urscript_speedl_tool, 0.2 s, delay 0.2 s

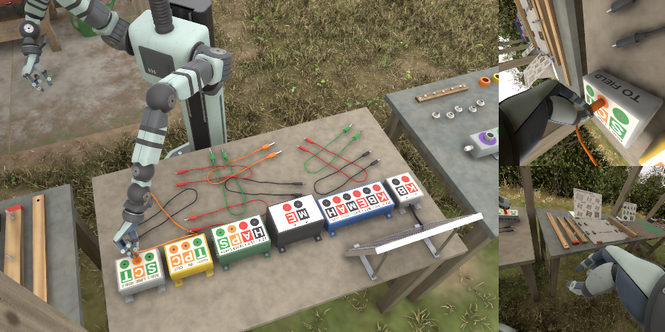R -761 986 1077, 46 84 -29, -53 0 -85, 14, tips 12 21 105, 13 58 105, 5 36 63, -9 34 56. L -367 1144 481, 36 66 -66, 93 -21 29, 0, tips 12 -32 105, 13 -46 106, 6 -38 53, -9 -35 48. Base. Camera 1238, 0 81 58, 100 0 0

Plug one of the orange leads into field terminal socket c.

speedl(in_tool([0.000, 0.000, 0.000, 0.00, 0.00, 0.00]), a=5) # right
rq_move(211) # right
set_thumb([0.000, 0.000, 0.000]) # right
set_index([0.000, 0.000, 0.000]) # right
set_middle([0.000, 0.000, 0.000]) # right
set_ring([0.000, 0.000, 0.000]) # right
speedl(in_tool([-0.006, -0.003, -0.004, 0.00, 0.00, 0.00]), a=5) # left
rq_move(254) # left
set_thumb([0.000, 0.000, 0.000]) # left
set_index([0.000, 0.000, 0.000]) # left
set_middle([0.000, 0.000, 0.000]) # left
set_ring([0.000, 0.000, 0.000]) # left
set_base([0.000, 0.000, 0.00])
